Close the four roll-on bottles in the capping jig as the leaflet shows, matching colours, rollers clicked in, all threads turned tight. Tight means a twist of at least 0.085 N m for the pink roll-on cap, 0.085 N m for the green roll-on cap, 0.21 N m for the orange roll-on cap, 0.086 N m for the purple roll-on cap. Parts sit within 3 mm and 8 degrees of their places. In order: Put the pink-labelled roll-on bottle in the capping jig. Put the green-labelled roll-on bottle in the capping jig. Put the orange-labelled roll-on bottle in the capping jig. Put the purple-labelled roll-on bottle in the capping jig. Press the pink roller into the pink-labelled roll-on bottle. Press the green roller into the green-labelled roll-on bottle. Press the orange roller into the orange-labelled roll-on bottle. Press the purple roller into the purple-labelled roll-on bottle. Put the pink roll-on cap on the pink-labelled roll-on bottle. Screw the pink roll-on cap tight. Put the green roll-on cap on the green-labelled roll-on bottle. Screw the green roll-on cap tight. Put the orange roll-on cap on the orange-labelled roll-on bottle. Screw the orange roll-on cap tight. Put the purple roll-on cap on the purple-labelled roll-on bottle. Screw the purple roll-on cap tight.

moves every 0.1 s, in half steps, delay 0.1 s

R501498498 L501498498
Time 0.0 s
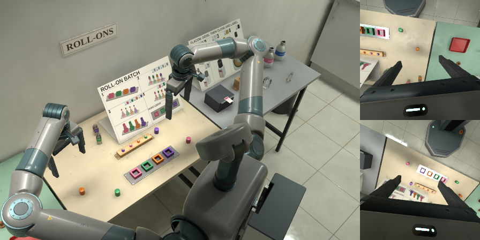C547 R513758509500600500446500416128e588705546 L410777446500600500446500416128e407722362

B502496498
R501498496 B508485492
B516471485
B522459479
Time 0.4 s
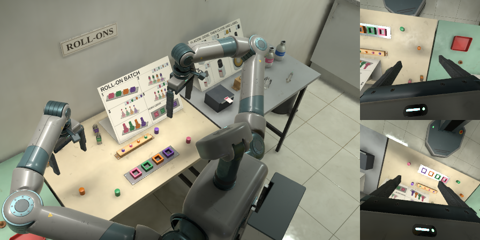C547 R515757513500600501445501417128e589705549 L411776452500600501445501417128e407722367

B525453476
B525452476
L503496492 B522458478
B516469484
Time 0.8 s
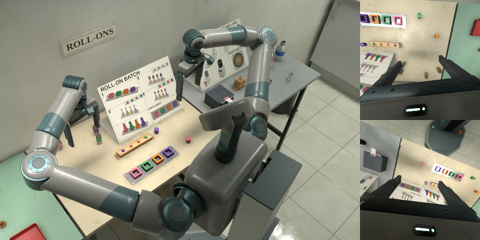C547 R526758540500600499439499421128e602705567 L419777487500600499439499421128e408722398

B509484491
hold
hold
hold
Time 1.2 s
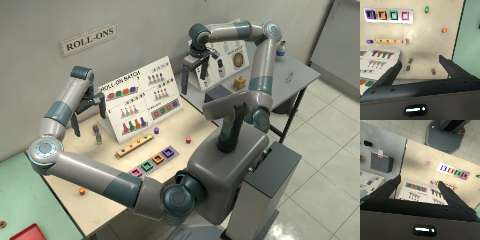C547 R530758547500600500437500422128e608705576 L421777495500600500437500422128e409722412

hold
hold
hold
hold
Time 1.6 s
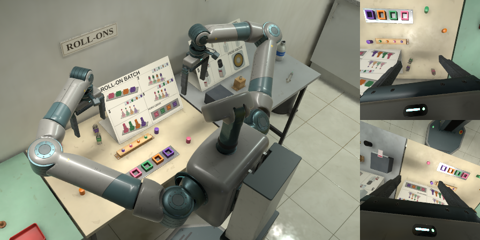C547 R530758547500600499437500422128e608705575 L421777496500600499437500422128e409722412

hold
R511498517 L478514502502500501490
R524498543 L455532511502502501474
R538498576 L425556520500504500500
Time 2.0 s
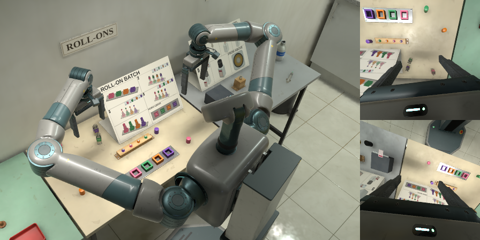C547 R531758548500600500437500422128e609705575 L420778495500600500437500422114e409722412

R549498596 L406568525500504500485
R554498608503500499500e559546496 L393578528500504500500
R559498613e558542494 L389580527502504501485
R559498613e550538493 L386582528502506501500
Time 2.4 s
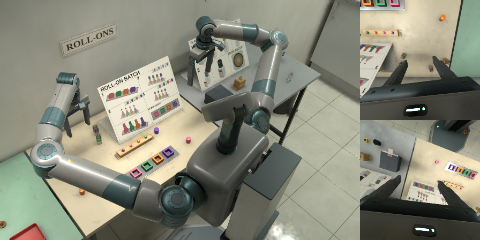C547 R538758564500600499437499422128e618713576 L404789500501600500435500424074e409729415

R558496610e542534494 L387582526501506503487
R550498592 L388584529
R538498572 L394584526501504503491
R522498542 L413578520
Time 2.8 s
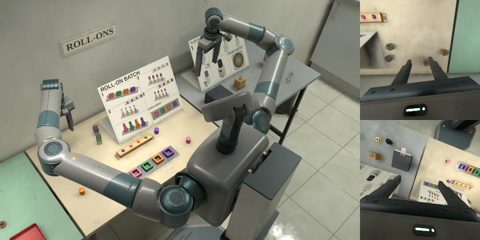C547 R547758582500600499437499422128e626719574 L386803506501600499433501426050e411737423

L437564511
R505496503 L465542506503502504500
hold
hold
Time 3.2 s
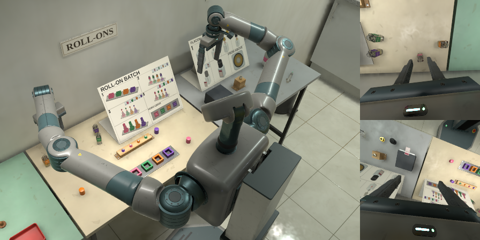C547 R549758586500600500437500422128e627721574 L376814508501600500432501427050e414743432

L499498497
hold
R499498497
hold
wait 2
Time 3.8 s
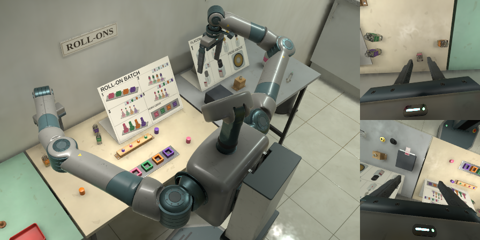C547 R549758586500600501437501422128e627721574 L375814508500600500432500427050e414744432

hold
R501496494 L502496497
R501494494
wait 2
L502498497
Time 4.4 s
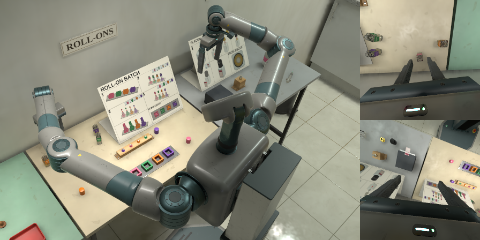C547 R549757586500600501437501422128e627721574 L375814508500600500432500427050e414744431

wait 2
L502514497
L504532497500502500500
L505552496
L502558497
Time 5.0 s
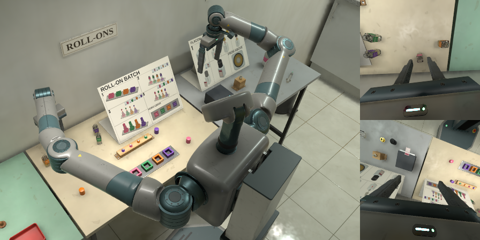C547 R550757586500600501437501422128e627721574 L376817508500600500432500427050e414745431

L502554497
L501540498
L502522497
L502510497
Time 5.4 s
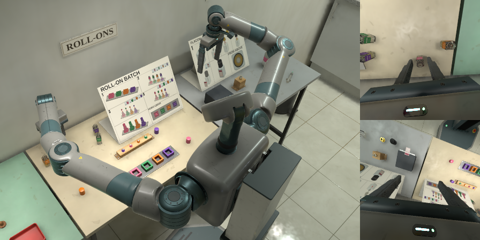C547 R549757586500600501437501422128e627721574 L376825508500600500431500427050e415750432

hold
hold
L499498497500500500460
L499498497500500500460
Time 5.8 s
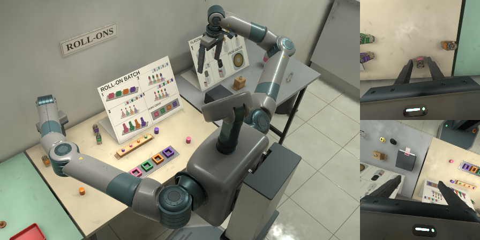C547 R549757586500600501437501422128e627721574 L376826508500600500431500427050e415751432

L501498498500500500460
L502498497500500500476
hold
hold
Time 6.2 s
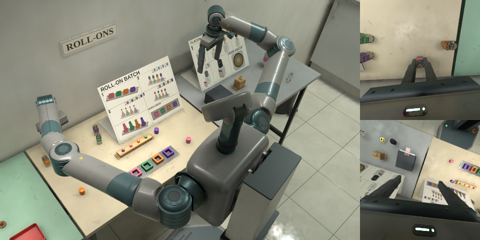C547 R549757586500600501437501422128e627721574 L376826508500600500431500427025e415751432

L507470495
L518444492500502500500
L550428480
L585434467500504500500
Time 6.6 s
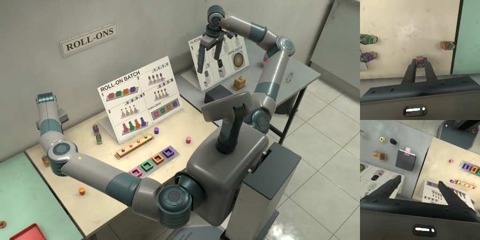C547 R549757586500600500437500422128e627721574 L377821508500600500431500428025e414749431

L614454456
L631472449501504498500
L638486446
L640492445499504497500
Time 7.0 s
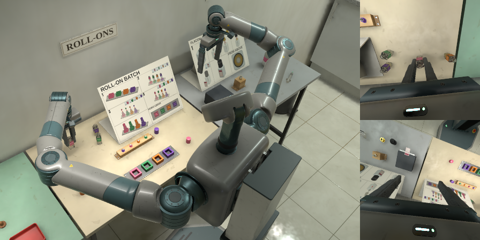C547 R550757585500600500437500422128e628721574 L395814501498600501430499429025e409744418

L642494446e488496459
L642496446497504496500e491496467
L644496447499504497500e496494479
L642498446499504497500
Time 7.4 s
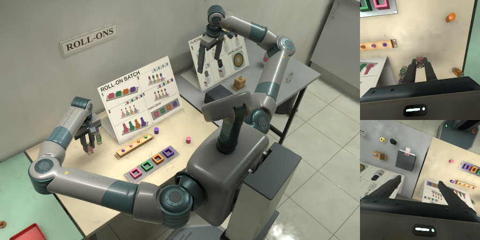C547 R549757586500600500437500422128e627721574 L418813493499600501428499430025e406743409

L642496446499504497500
L642496446
L642496446499504497500
L641496448499504497500
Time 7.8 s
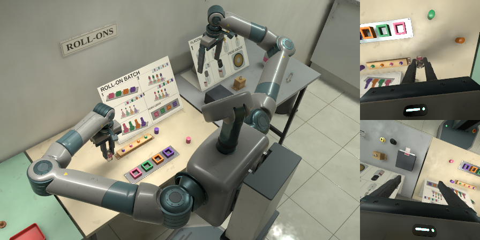C547 R549757586500600500437500422128e627721574 L442813485499600501427500432025e406742407

L638502449499504497500e510502540
L633508450497504496500e513506551
L604518462e511510543
L567528473
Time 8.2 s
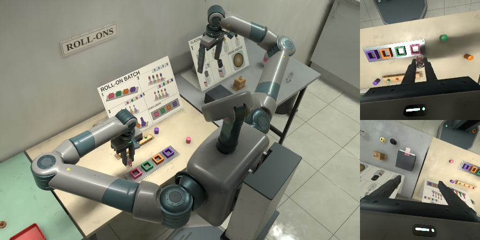C547 R549757586500600501437501422128e627720574 L464813477499600501425500433025e407742412

L533524486
hold
hold
hold
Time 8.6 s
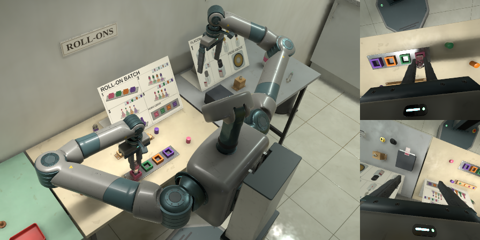C547 R549757586500600501437501422128e627721574 L470817475500600500425500434025e408745416

L501500498
L501500498
hold
hold
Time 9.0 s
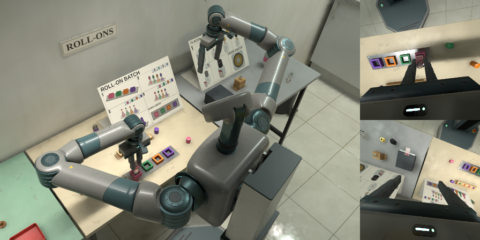C547 R549757586500600501437501422128e627721574 L470817475500600500425500434025e408745416

L499508497
L498518495
L498528495
L498534495
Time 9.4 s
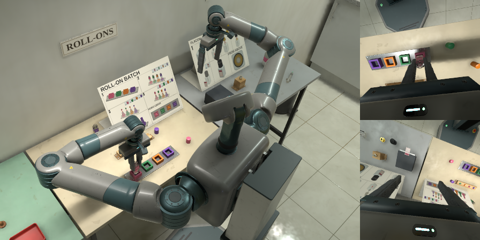C547 R550757586500600501437500422128e627721574 L470819475500600500425500434025e408746416

L499532497502500501500
L499524497
L501514498
hold
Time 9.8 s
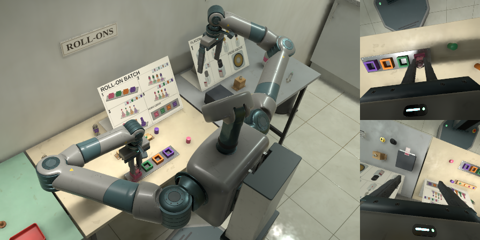C547 R549757586500600501437501422128e627721574 L469824474500600500425500434025e408750416

hold
hold
hold
L499500497500500500513
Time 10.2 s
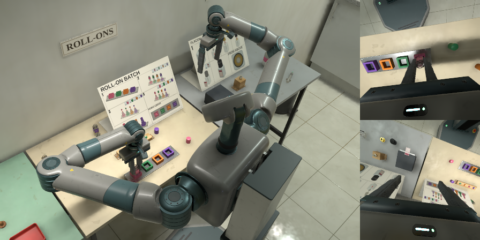C547 R549757586500600501437501422128e627721574 L470825474500600500425500434025e408750416

hold
hold
hold
L501494498
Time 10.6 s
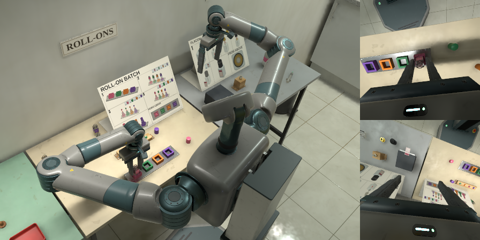C547 R549757586500600501437501422128e627721574 L469825474500600500425500434038e408751416

L501474498
L497448501
L480428516500508500503
L459422537500514500500
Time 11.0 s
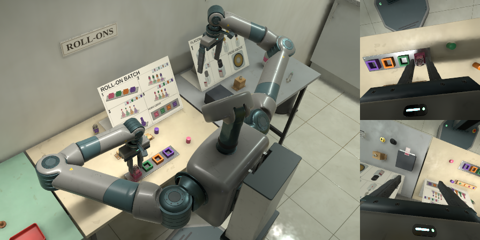C547 R549757586500600501437501422128e627721574 L469820475500600500425500434038e408748416

L435438560500520500500
L417460575500524500500
L408482584500526500500
L403492588502526501505e508492523
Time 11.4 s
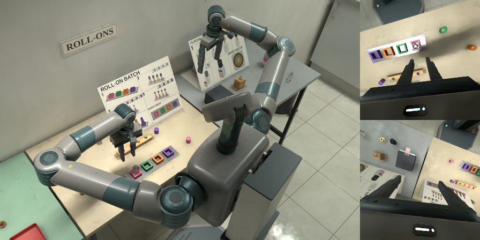C547 R550757586500600501437501422128e627721574 L458811485500600500418500443041e408741416

L402496590502526501500
L402498590502526501500
L402498590502526501500
L402500590502526501503
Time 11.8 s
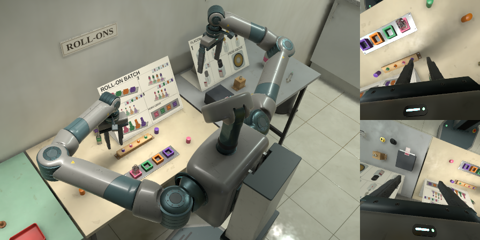C547 R549757586500600501437501422128e627721574 L442810500501600499410501456046e409741420

L402504590503526504500
L407508585503524504500
L423514569503518504500
L445520550503512504500
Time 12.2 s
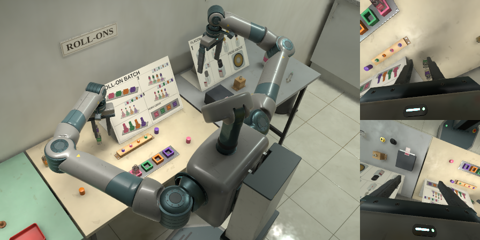C547 R549757586500600501437501422128e627721574 L426811515501600499405501469049e413742429

L468518528
hold
hold
L499500497502500501500
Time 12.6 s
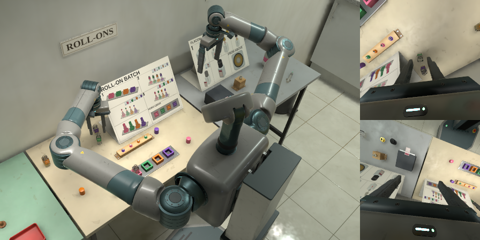C547 R549757586500600501437501422128e627721574 L421814520500600500404500473049e416744435

hold
hold
hold
L501514498
L501532498
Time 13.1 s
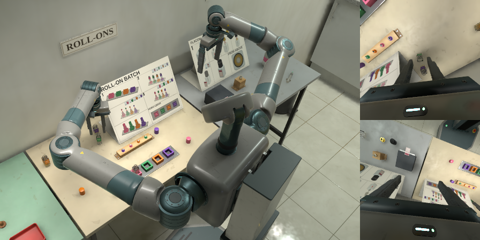C547 R549757586500600501437501422128e627721574 L421814520500600500404500473049e416744434

L501550498
L501556498
L499550497
L500540496
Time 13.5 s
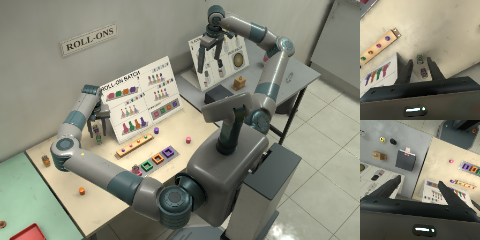C547 R549757586500600501437501422128e627721574 L421821520500600500404500473049e416748435

L502522497
L501510498
L501502498
hold
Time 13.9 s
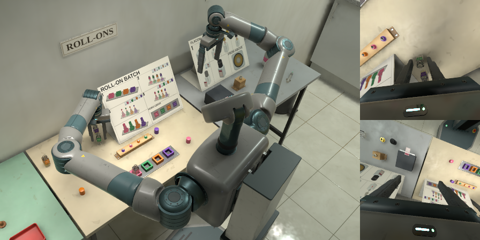C547 R549757586500600501437501422128e627721574 L421826520500600500404500473049e416751435

hold
L499498497500502500460
L499498497500502500460
L499498497500500500460
hold
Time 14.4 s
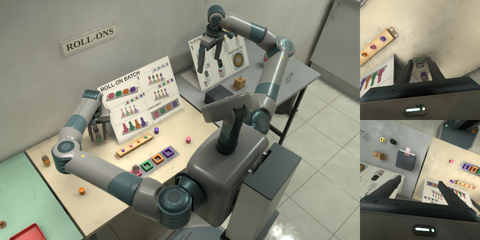C547 R549757586500600501437501422128e627721574 L421826520500600500403500474049e416751435

hold
L502498497500500500472
hold
hold
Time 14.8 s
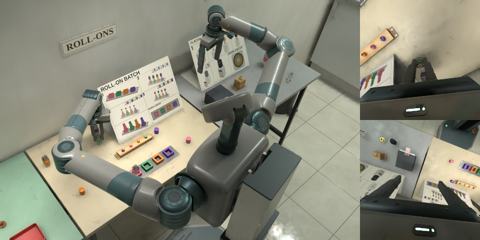C547 R549757586500600501437501422128e627721574 L421826520500600500404500474025e416751435

hold
hold
L505472496500496500500
L515446490500492500500
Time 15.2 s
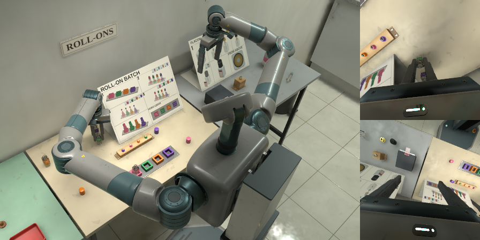C547 R549757586500600501437501422128e627721574 L421826520500600500404500474025e416751435

L541430475500486500500
L574432454500482500500
L600450439501478498500
L614470431501476498500e486480472
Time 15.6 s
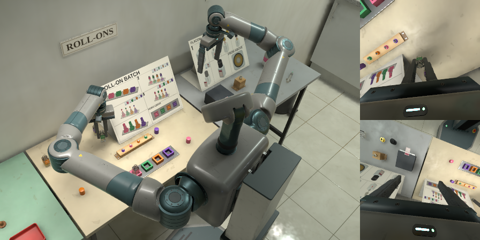C547 R549757586500600500437500422128e627721574 L428816516499600500406499466025e414746432

L620484427499476497500
L623492427497476496500
L623496427497476496500
L623496427498474499500
